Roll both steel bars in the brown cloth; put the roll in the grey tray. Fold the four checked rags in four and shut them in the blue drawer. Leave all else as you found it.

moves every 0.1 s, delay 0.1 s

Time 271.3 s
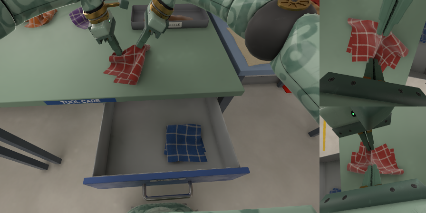C556 R483582371444583496494500600002e549535310 L464592370524597501506500400003e423532302 E497556

hold
L499501499500500500540
L500503499500500500540
L500504500500500500540
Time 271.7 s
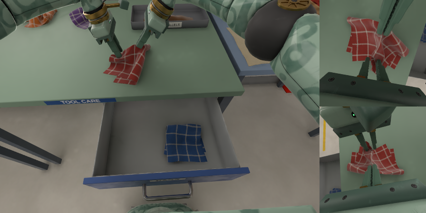C556 R483582371444583496494500600002e549535310 L464593370524597501506500400035e423532302 E497556

L500504500
hold
hold
hold
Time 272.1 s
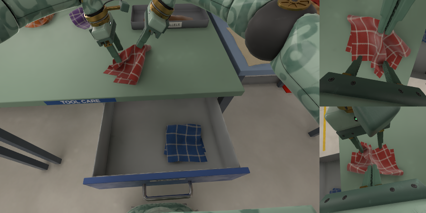C556 R483582371444583496494500600002e549535310 L464594370524597501506500400060e424533302 E497556

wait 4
R501499500 L500491499500500500490
R503499500 L499483498
R505500499501500500500 L499475496
R508501499 L500471494501499500500
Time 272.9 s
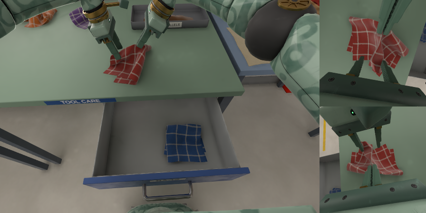C556 R484582371444583496494500600002e550535310 L464591369524597501506500400050e423531302 E497556

R511501499 L502476491500495502500
R513502499 L504483490499490504500
R513503499 L506489490498487505500
R513504499 L506493489497485506500
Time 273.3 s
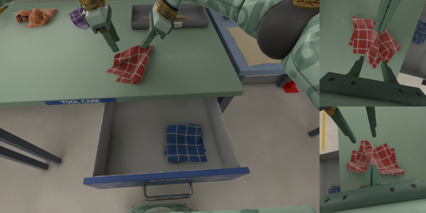C556 R488583371444583497494499600002e556535311 L465581367521598503514500401050e420524301 E497556

R514504499 L507495488497484507500
R515504499 L508495488497484507500
R515505499 L509495488498485507500
R514506499 L509497487498485507500
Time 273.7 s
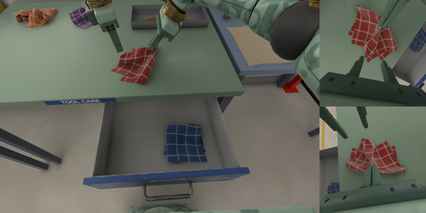C556 R494585371444583497494499600002e562536311 L468579362511599503536499407050e422520300 E497556

R513506499 L510497487498484506500
R512506499 L510498488498484505500
R510507499 L511498488498484503500
R509508499 L512499488499483501500
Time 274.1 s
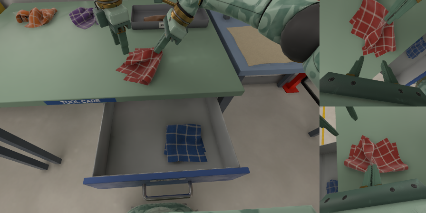C556 R499588371444583497494499600002e568537311 L472578357501600501557500418050e425517300 E497556

R507508499 L512499489500483500500
R507508499 L512500489500483500500
R506508498 L513500490500483500500
R506509498 L513501490500483500500
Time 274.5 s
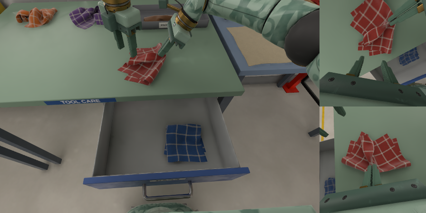C556 R503592371444583497494499600002e570539311 L477578353500600501576501435050e426516300 E497556

R506509499 L513501489500483500500
R505509500 L512501490500484499500
R504507499 L510500492500487499500
R503505499 L506500494499491500500
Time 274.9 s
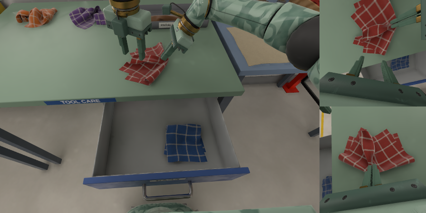C556 R505596370444583497494499600002e572541311 L482578349500600501590500456050e428517301 E497556

L503500496499495500500
hold
hold
hold
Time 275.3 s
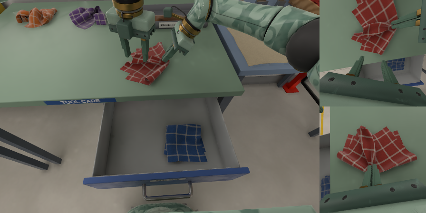C556 R506597370444583497494499600002e573542311 L484578347500600500593500464050e428517301 E497556

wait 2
R501498500500500500538 L500499500501500500494
R501496500
R502492500 L501499499501500500500
R503487501499499500500 L501500498503500499500
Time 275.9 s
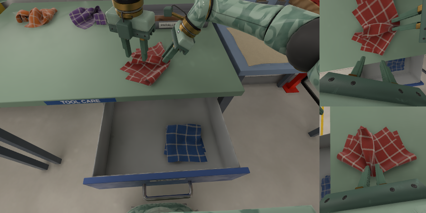C556 R506597370444583497494500600031e573542311 L484578347500600501593500464044e428517301 E497556

R505479503 L502501497506501498500
R505473506500501500500 L503502496508501497500
R504478508500507498500 L503502496507502497500
R502487509500513496500 L503502497505502498500
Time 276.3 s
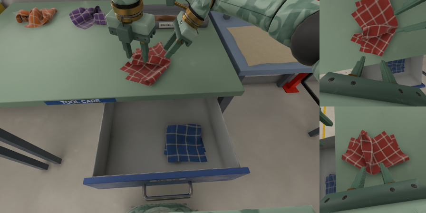C556 R508589372444583496494500600040e572537311 L485579346503600508593500463044e424517300 E497556

R501494509500515495500 L503502499504502498500
R501495510499516495500 L503502499503502498500
R500496510499517495500 L502501498503503498500
R499496511500517495500 L502501499504503498500
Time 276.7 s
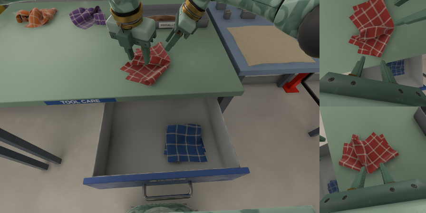C556 R509585376450586506514501599040e572533311 L486580346506599514592500460044e421518300 E497556

R500496511500517495500 L502502499504502499500
R500496511500517495500 L503502499503502499500
R500496510500517495500 L503502499503502498500
R500496510500517494500 L503502499504502498500
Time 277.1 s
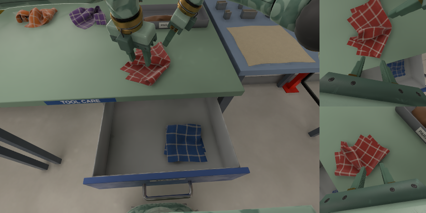C556 R508584381460590516539501592040e568530311 L487581345509598519590500457044e419519299 E497556

R500497509500517494500 L503503499504503498500
R499498509500517495500 L502503499503503498500
R499500509501517497500 L503504500503502499500
R498501508502517499500 L503504500503502499500
